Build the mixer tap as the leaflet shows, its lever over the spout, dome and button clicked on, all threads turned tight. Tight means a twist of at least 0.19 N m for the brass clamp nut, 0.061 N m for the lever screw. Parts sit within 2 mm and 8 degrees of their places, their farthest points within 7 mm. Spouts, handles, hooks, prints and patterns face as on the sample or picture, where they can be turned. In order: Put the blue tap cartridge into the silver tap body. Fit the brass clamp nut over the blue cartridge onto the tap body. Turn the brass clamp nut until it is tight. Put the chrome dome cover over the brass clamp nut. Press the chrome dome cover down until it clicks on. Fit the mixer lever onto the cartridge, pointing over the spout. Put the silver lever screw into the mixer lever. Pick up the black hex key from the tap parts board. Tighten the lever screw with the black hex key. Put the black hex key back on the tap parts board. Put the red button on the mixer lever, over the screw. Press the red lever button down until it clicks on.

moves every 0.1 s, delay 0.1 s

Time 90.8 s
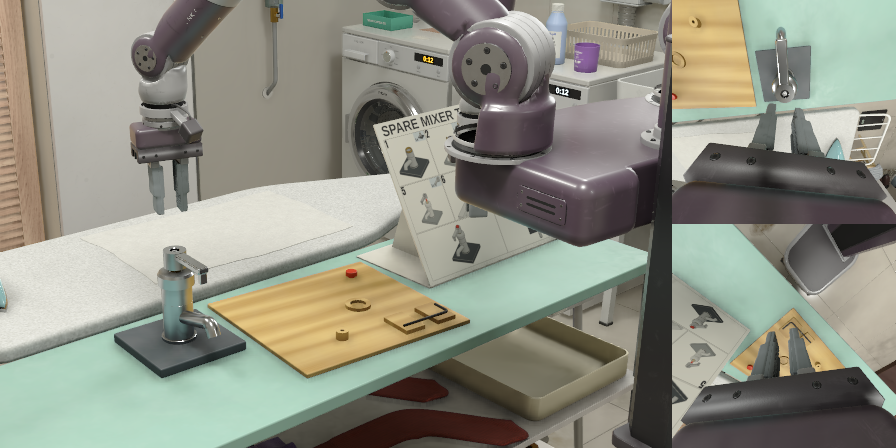C521 R550649643501600500515500401018e565526636 L437636619500600500408501461024e486536594

R466534477500476501500
R468535479499476501500
R471536481499477502500
R480535486500485502500
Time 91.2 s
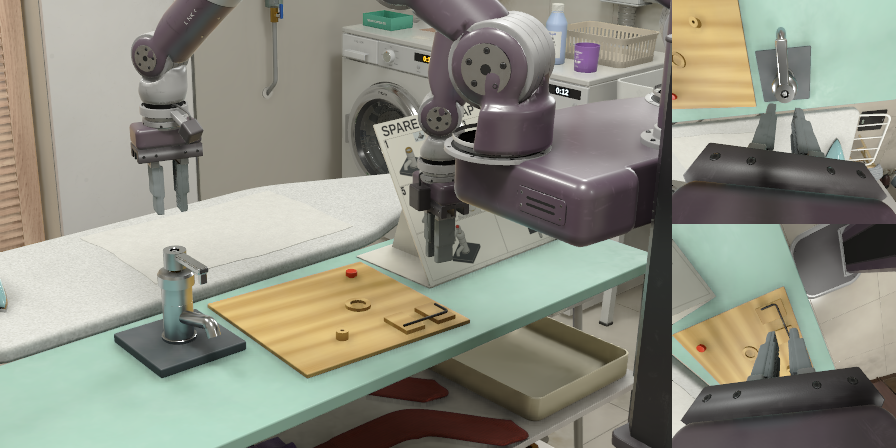C521 R535665634501600500549499413018e555543629 L437636619500600500408501461024e486536594

R488533491500493501500
R494528496500497501500
R498524499
R500517499
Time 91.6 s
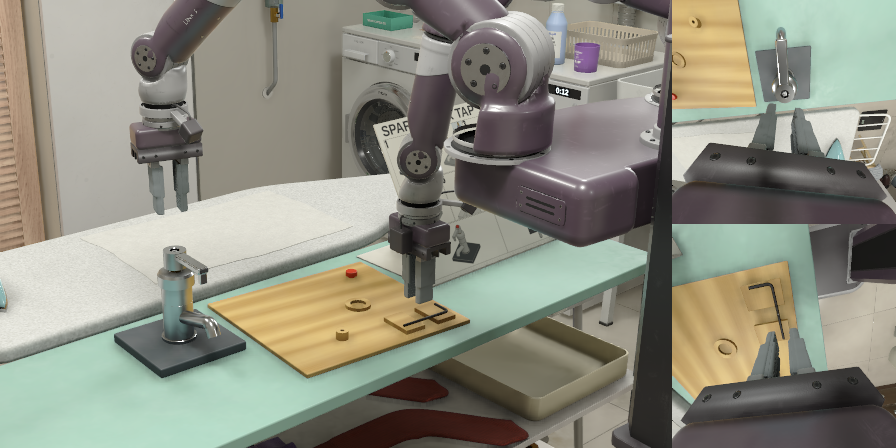C521 R530677631501600500558499418018e551553627 L437636619500600500408501461024e486536594

R501510499
R501504500 L502499499
R502502500
R501500500
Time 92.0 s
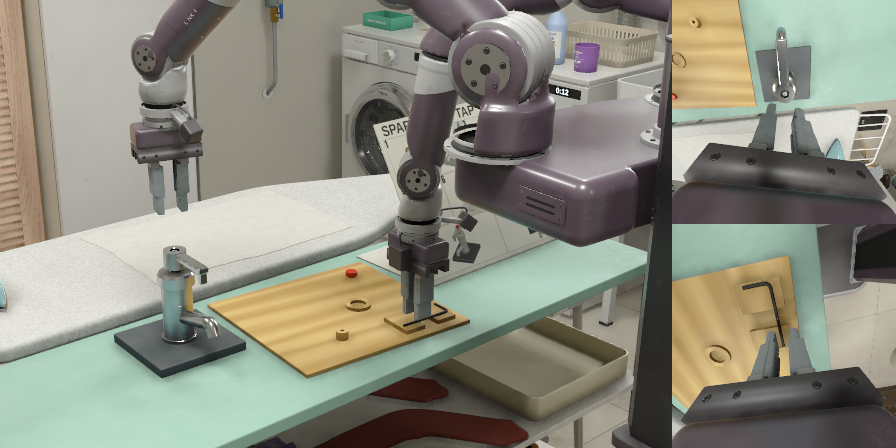C521 R530683631500600500558500419018e551559627 L437636619501600500408501461024e486536594

hold
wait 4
R502499501
hold
R502499500
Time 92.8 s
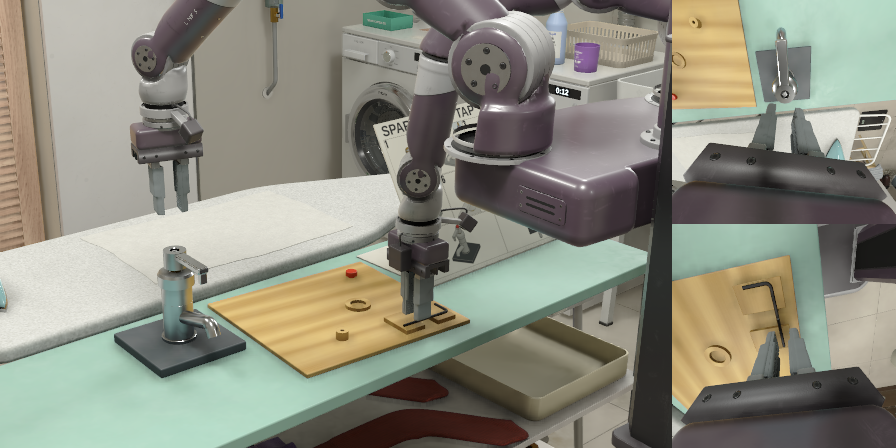C521 R530683631500600500558500419018e551559628 L437636619501600500408501461024e486536594

hold
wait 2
R501501500
R501503501
R501504502
